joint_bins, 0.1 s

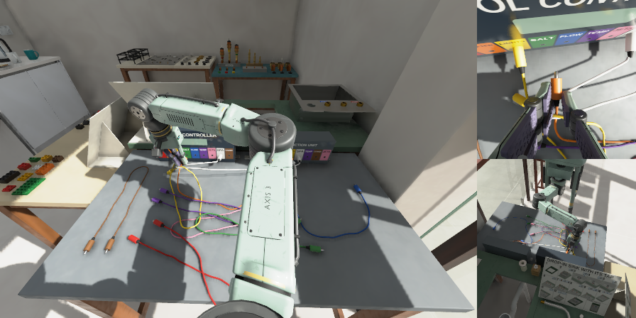R joints 16 107 -90 86 93 -95 78, 768 230 75, 19 -15 -97, -16 -98 12, 14. Torso joints 596. Base. Camera 242 1 516, 77 2 -63, 2 -100 0

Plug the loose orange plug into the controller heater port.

128 128 128 128 128 128 128 0 128 128 128 128
